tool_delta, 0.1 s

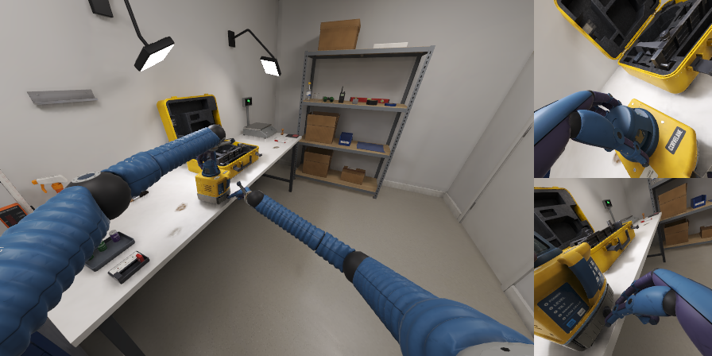R -192 586 827, -85 45 28, 36 10 93, 9, tips 17 24 144, 15 60 142, 7 35 85, -8 32 70. L -295 437 865, 0 100 1, 79 0 -62, 84, tips 15 1 145, 23 -97 143, 6 -97 142, -10 -90 137. Camera 625, 1 49 87, 100 -1 0

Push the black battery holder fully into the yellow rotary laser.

R501500506500501490501t499499499i500500500m500500500r500500500 L500502501499500501485t500476502i498526498m500516498r500503500
